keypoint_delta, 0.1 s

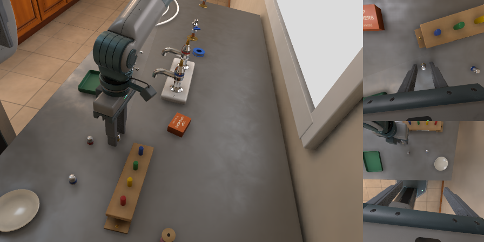R -299 265 348, 0 100 0, -29 0 -96, 128. L -87 535 447, 0 100 0, -28 0 -96, 39. Camera 553, 12 70 70, 98 -17 0

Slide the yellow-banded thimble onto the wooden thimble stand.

R500500500500500500500500500 L501501500509499533490499468
